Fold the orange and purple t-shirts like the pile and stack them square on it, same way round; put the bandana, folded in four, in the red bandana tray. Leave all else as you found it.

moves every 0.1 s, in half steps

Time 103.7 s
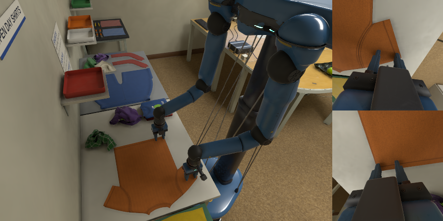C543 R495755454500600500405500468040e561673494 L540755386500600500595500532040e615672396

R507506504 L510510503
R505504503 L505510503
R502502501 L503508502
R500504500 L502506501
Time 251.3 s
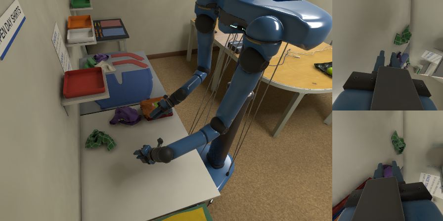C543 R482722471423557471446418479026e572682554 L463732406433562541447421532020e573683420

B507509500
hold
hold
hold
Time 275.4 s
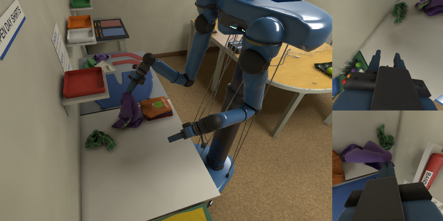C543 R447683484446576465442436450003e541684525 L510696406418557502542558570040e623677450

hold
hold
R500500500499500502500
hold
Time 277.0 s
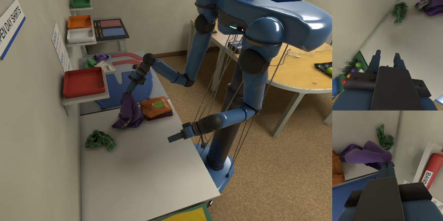C543 R447683484445576465443435450003e541685525 L510695406418557502542558570040e623677450

R502474501e500476500 L500476500e500476500
R502460501e498462499 L500460500e500462500
R500450500e495456497 L500450500e498458499
R500448500e492456498 L500448500e498458499
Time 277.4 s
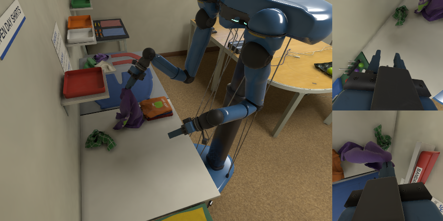C543 R447673484445576465443435450003e540677525 L510686406418557502542558570040e623670450

R500454500e497458498 L500454500e500458500
R500460500e500458500 L500460500e502458501
R500468500e506460501 L500468500e502458501
R502484501e508472502 L500484500e503470502
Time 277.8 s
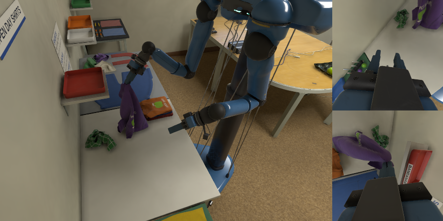C543 R446665484445576465443435450003e540668525 L510678406418557502542558570040e623661450

hold
hold
hold
L501498498
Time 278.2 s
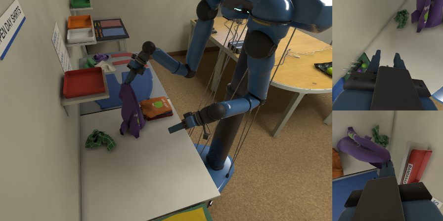C543 R447665484445576465443435450003e541667525 L510678406418557502542558570040e623659450

hold
hold
hold
hold
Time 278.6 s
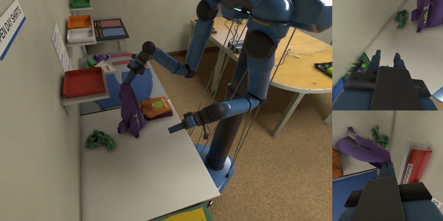C543 R447665484445576465443435450003e541667525 L510678406418557502542558570040e623659450

hold
hold
hold
hold
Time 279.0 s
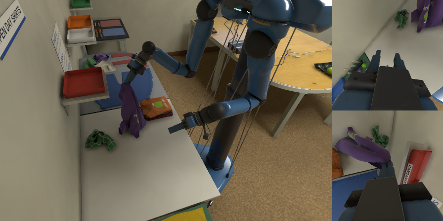C543 R447665484445576465443435450003e541667525 L510678406418557502542558570040e623659450

hold
hold
hold
hold
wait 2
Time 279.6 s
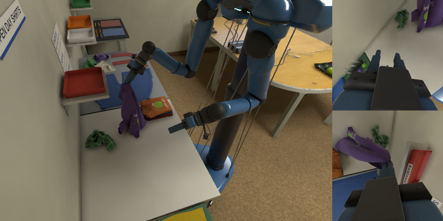C543 R447665484445576465443435450003e541667525 L510678406418557502542558570040e623659450

hold
hold
hold
R501492498 L500506496490502497497
R501486498500502500500 L500514488483502493497
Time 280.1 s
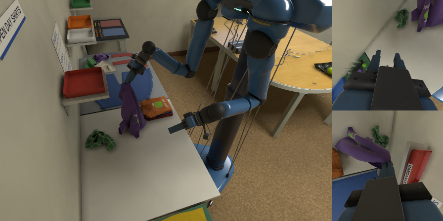C543 R447665484445576465443435450003e541667525 L510679406418558501543560568040e623659450

R500480496499502502500 L496520482475504491500
R501476494499502502500 L496524479469506490500
R500474491499504502500 L496524479467506489500
R502474488499504502500 L496520482468506491500
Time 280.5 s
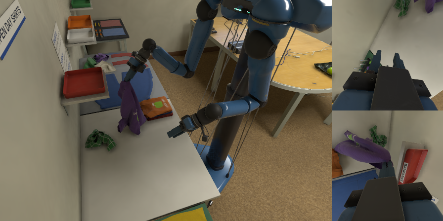C543 R447660483444575466442434451003e539666524 L509684402423563491550569552037e623660446

R502474488499504502500 L495518484468506491500
R503474486496506503500 L494518485468506491500
R503476483496506503500 L492514486468506491500
R504476481498506503500 L491510488467506493500
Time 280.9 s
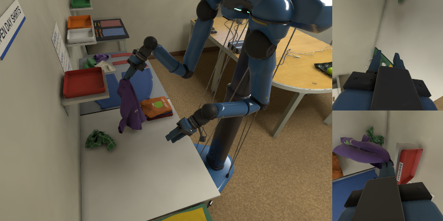C543 R447655480441573467442433455003e536666522 L508688398426564479557576531037e624661442

R503476479498508503500 L489506491467508493500
R504476477498508503500 L488504493467508493500
R505478475499508502500 L487500495466508495500
R505478471498508503500 L485496498468508496500
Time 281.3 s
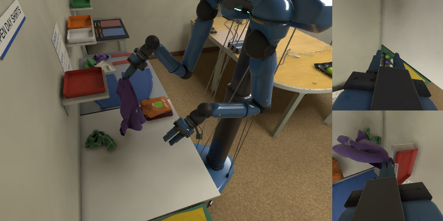C543 R448650475437572470440431459003e534665518 L505688397427560468562578508037e624661437

R505478466500510504500 L481492501468510496500
R505478462500512504500 L480490503468512496500
R507478456497512505500 L479488504469512498500
R508478454497512505500 L476488505469514498500
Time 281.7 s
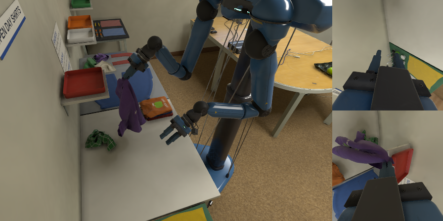C543 R449645466433569474440428465003e532664512 L500686397425553460563576484037e623662432

R509480455498512503500 L478486506469514498500
R508482454498512503500 L479484509469514498500
R509484452497512505500 L481486513469514498500
R509484452497514505500 L483484513470514499500
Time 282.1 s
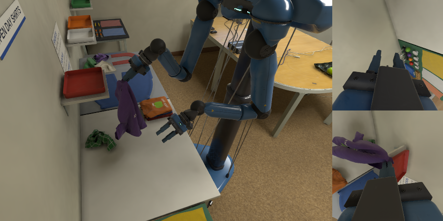C543 R451641456428567480439426471003e531661505 L496684399422544456561568459037e622663429

R508486454500514504500 L485482514469514501500
R509490455500512504500 L488484516469514501500
R508492457498510503500 L490486522469516501500
R507494458498510503500 L491484525469516503500
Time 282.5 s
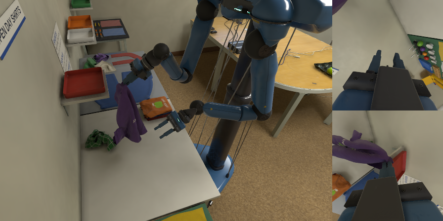C543 R452639446425564487439424478003e531659497 L493680403416533456555557438037e622663426

R508492461498510503500 L491482529470514504500
R507494463498510503500 L489484533470514504500
R507494463500510504500 L487484536469516503500
R507496463500510504500 L487482539470516504500
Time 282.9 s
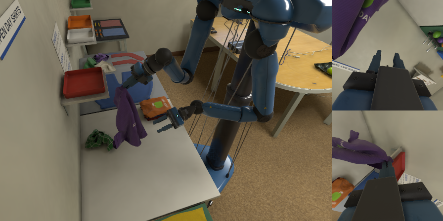C543 R454638437422562493440422483003e531656491 L490676410411521460545541421037e622663423

R507494463498510503500 L485482542471516502500
R508494465499510502500 L483482546471518502500
R508496465499510502500 L482480547470518504500
R507498467501508503500 L483480550470518504500
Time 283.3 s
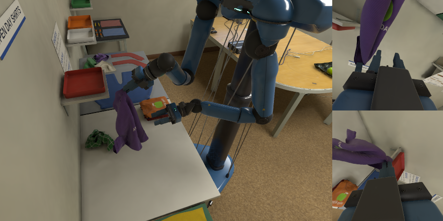C543 R455637429421561498440421488003e531652484 L487672420406510468533523408037e620663420

R507498467501508503500 L482482552470518504500
R506496469499508502500 L483482550472518505500
R506498473499506502500 L484484544477516503500
R505498482499506502500 L488488534483512502500
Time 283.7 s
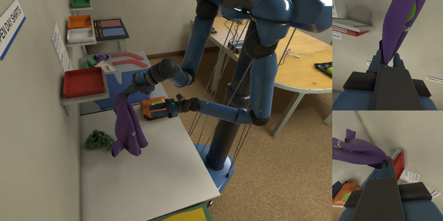C543 R457637422420559503441420491003e532649479 L483669431402502479521504402037e617664419

R503500490 L494492519490506501500
L499496506
hold
hold
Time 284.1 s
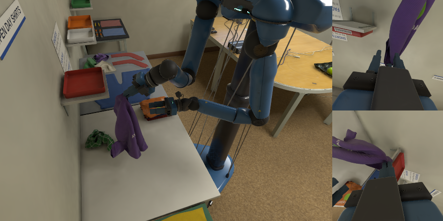C543 R457637421419559504441420492003e532648478 L482668433402500482518499402037e616664419

hold
hold
hold
hold
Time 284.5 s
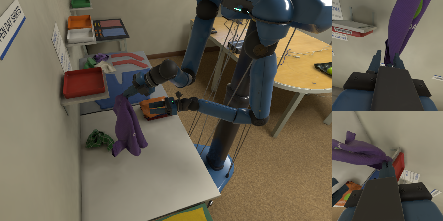C543 R457637421419559504441420492003e532648478 L482668433402500482518500402037e616664419

hold
hold
hold
hold
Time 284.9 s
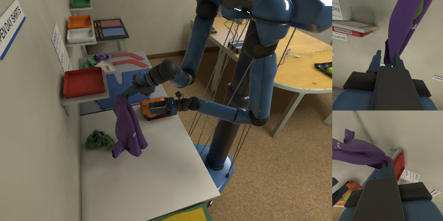C543 R457637421419559504441420492003e532648478 L482668433402500482518500402037e616664419

hold
hold
hold
hold
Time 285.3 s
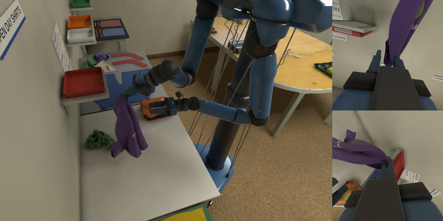C543 R457637421419559504441420492003e532648478 L482668433402500482518500402037e616664419

hold
hold
hold
hold
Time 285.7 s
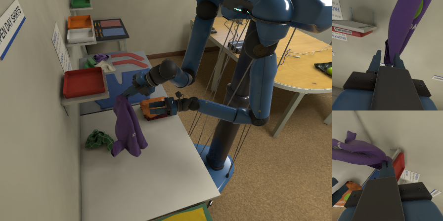C543 R457637421419559504441420492003e532648478 L482668433402500482518500402037e616664419

hold
hold
hold
hold
hold
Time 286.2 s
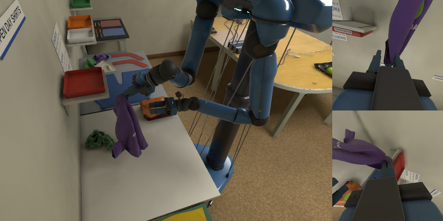C543 R457637421419559504441420492003e532648478 L482668433402500482518500402037e616664419

hold
hold
hold
hold
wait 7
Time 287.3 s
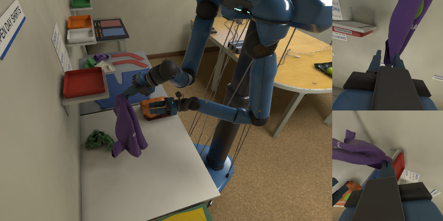C543 R457637421419559504441420492003e532648478 L482668433402500482518500402037e616664419

L486500504500496500493
L469498506500494500500
L455496507500490500500
L446498506500488500500
